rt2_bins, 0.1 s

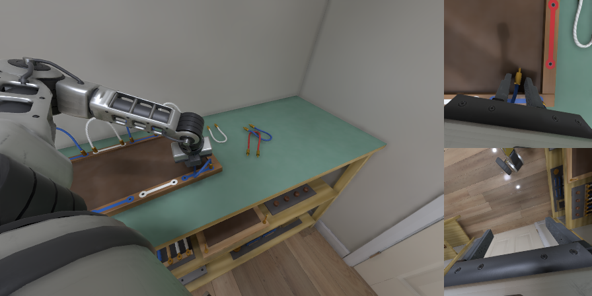R 301 -290 1054, 0 0 -100, 56 83 0, 110. L 378 362 879, 23 30 -93, 79 -61 0, 29. Base. Head 35 41. Camera 108 49 1298, 61 44 -66, 58 -81 0

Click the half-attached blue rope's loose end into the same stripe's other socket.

0 128 128 128 128 128 128 0 128 128 127 128 128 128 189 128 128 128 128 128
